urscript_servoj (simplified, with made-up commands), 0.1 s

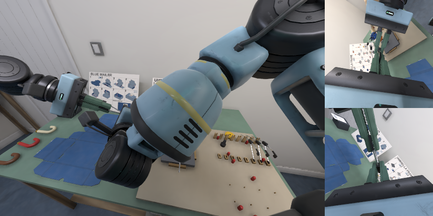R joints 150 0 -117 121 -142 88 73, 499 50 1124, 97 13 -22, 25 -53 81, 8. L joints -44 131 77 100 150 -53 48, 500 97 1155, -2 -84 -54, -27 53 -81, 3. Torso joints 431. Base. Head -12 36. Camera 186 -18 1357, 79 -17 -59, -21 -98 0
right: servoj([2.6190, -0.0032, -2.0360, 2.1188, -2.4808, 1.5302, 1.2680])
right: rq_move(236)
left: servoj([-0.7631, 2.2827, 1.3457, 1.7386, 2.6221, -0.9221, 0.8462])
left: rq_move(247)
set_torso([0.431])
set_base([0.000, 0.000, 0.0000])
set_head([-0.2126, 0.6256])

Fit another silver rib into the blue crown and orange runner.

right: servoj([2.6191, -0.0039, -2.0361, 2.1191, -2.4806, 1.5312, 1.2680])
right: rq_move(255)
left: rq_move(171)
set_base([0.000, 0.000, 0.0001])
